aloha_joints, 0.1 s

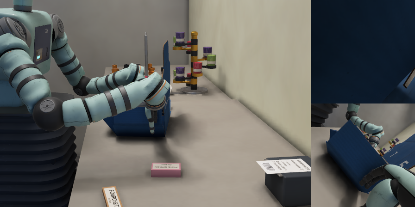R joints 39 40 -15 85 124 -103 -36, 500 -196 76, 2 23 -97, -3 97 23, 49, tips 13 10 105, 18 69 105, 3 74 105. L joints 22 24 -17 107 69 -78 -49, 499 123 17, 55 0 -84, -2 100 -1, 0, tips 17 -34 104, 17 -44 105, 3 -39 102. Torso joints 227. Base. Camera 561 -1439 464, -4 97 -25, 100 4 -2
[0.388, 0.418, -0.292, 1.863, 1.211, -1.354, -0.860, 0.00, 0.017, -0.034, 0.104, 0.017, -0.044, 0.105, 0.003, -0.039, 0.102, 0.675, 0.699, -0.256, 1.476, 2.171, -1.796, -0.636, 0.61, 0.013, 0.010, 0.105, 0.018, 0.069, 0.105, 0.003, 0.074, 0.105, 0.227, 0.000, 0.000, 0.000]

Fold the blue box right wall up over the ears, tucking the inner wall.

[0.397, 0.420, -0.294, 1.847, 1.229, -1.362, -0.850, 0.01, 0.018, -0.067, 0.085, 0.016, -0.020, 0.092, 0.004, -0.034, 0.098, 0.654, 0.776, -0.228, 1.465, 2.254, -1.839, -0.655, 0.59, 0.013, 0.010, 0.105, 0.018, 0.070, 0.106, 0.003, 0.070, 0.105, 0.227, 0.000, 0.000, 0.000]
